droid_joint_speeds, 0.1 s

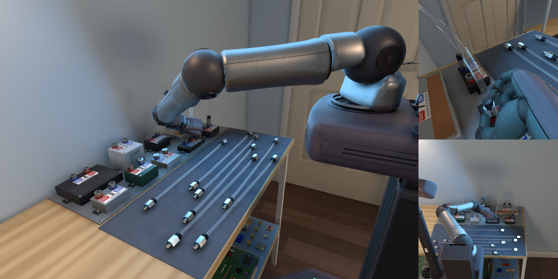R joints -32 94 -60 65 15 52 159, 641 -163 52, 48 -50 -73, -73 -69 -1, 14, tips 18 26 108, 18 66 108, 6 45 64, -10 42 56, -22 41 51. Torso joints 755. Base. Camera 85 650 451, 46 -79 -40, -87 -49 -3

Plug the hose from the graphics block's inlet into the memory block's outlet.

[0.19, -0.34, 0.16, -0.03, -0.03, 0.18, -0.53, 0.86, 0.000, 0.000, 0.000, 0.000, 0.000, 0.000, 0.000, -0.004, 0.010, 0.000, -0.013, 0.038, 0.010, -0.013, 0.037, 0.000, 0.000, 0.000, 0.00]
